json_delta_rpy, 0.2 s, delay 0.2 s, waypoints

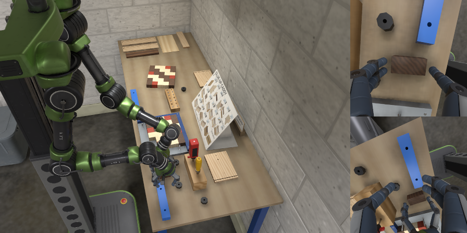R 394 -260 136, 0 0 -100, -97 25 0, 56, tips 0 -37 145, 12 36 147, -12 36 147. L 407 -114 46, 1 -24 -97, -100 -6 0, 88, tips 0 52 146, 12 -52 147, -12 -53 147. Base. Camera 258 -1047 1345, 16 70 -69, 97 -22 0

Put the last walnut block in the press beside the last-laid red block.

{"right": {"position": {"x": 0.2, "y": -0.1, "z": -0.1}, "rotation": {"roll": 0.1, "pitch": -0.1, "yaw": 0.0}, "thumb": {"thumb_x": 0.0, "thumb_y": -0.3, "thumb_z": 0.0}, "index": {"index_x": 0.0, "index_y": 0.3, "index_z": 0.0}, "middle": {"middle_x": 0.0, "middle_y": 0.3, "middle_z": 0.0}}, "left": {"position": {"x": 0.1, "y": 0.1, "z": -19.8}, "rotation": {"roll": -0.1, "pitch": -0.3, "yaw": -0.3}, "grip": 0.59, "thumb": {"thumb_x": 0.0, "thumb_y": -6.6, "thumb_z": -0.2}, "index": {"index_x": 0.0, "index_y": 7.5, "index_z": -0.2}, "middle": {"middle_x": 0.0, "middle_y": 8.6, "middle_z": -0.2}}, "base": {"forward": -0.1, "left": -0.3, "turn_left": 0.0}}
